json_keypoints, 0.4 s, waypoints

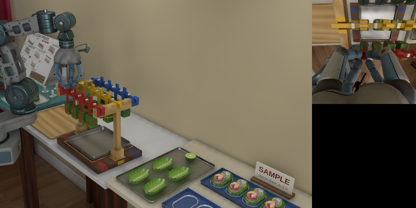R 398 -19 311, 0 0 -100, -38 -93 0, 20, tips 0 -20 157, 19 0 157, 0 19 156, -20 0 157. Base. Camera 235 -1571 879, 31 87 -39, 95 -32 3
{"arm": {"points": [398.4, -19.2, 431.3, 405.8, -0.4, 311.3, 390.6, -37.9, 311.3], "thumb": [0.0, -20.0, 156.6], "index": [19.2, 0.0, 156.6], "middle": [0.0, 19.5, 156.5], "ring": [-19.6, 0.0, 156.7]}, "base": [0.0, 0.0, 0.000]}

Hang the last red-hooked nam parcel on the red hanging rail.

{"arm": {"points": [387.7, 14.3, 481.8, 407.2, 47.6, 363.2, 381.5, -15.4, 360.8], "thumb": [0.0, -38.9, 157.5], "index": [39.5, 0.0, 157.2], "middle": [0.0, 39.6, 157.2], "ring": [-39.6, 0.0, 157.5]}}
